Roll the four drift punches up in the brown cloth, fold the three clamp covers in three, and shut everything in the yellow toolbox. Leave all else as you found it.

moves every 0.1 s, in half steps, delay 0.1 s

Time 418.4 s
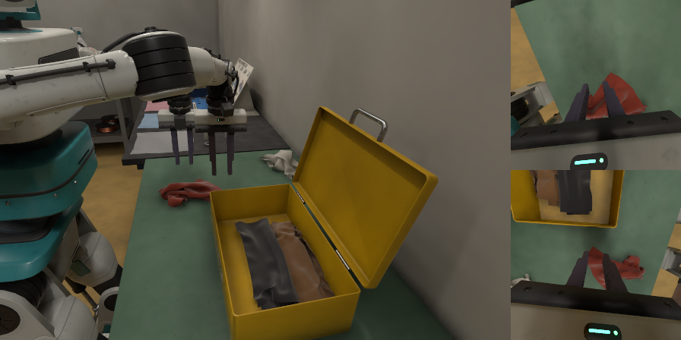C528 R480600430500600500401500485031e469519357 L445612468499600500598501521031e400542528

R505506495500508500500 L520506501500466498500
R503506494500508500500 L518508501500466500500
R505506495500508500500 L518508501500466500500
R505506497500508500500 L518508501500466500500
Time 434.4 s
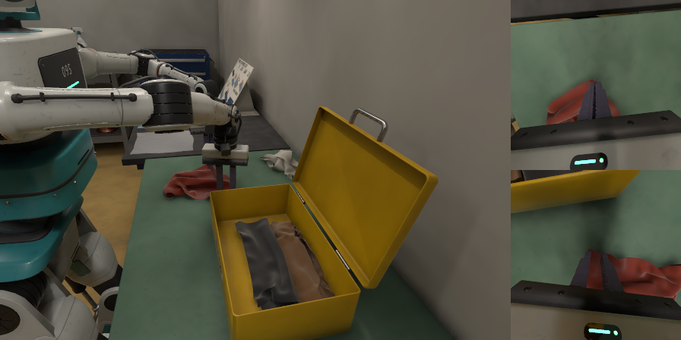C528 R481630442500600500400500504020e464538373 L461625491500600500595500532002e398544529

hold
hold
R500506498500500500497
hold
hold
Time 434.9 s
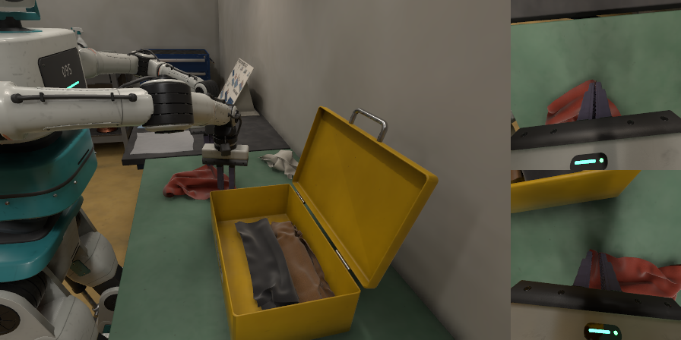C528 R481630442500600501400500504017e464538373 L461625491500600500595500532002e398544529

hold
R500506498498500500497
R500506498498500500497
R500506500500500500497
hold
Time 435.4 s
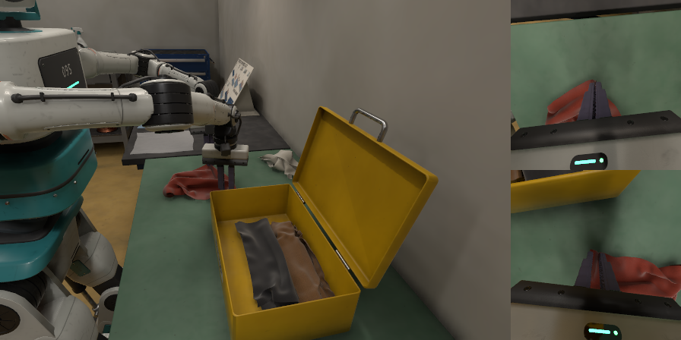C528 R481630442500600500400500504015e464538373 L461625491500600500595500532002e398544529

hold
hold
R500506498500500502494
R500506498500500502494
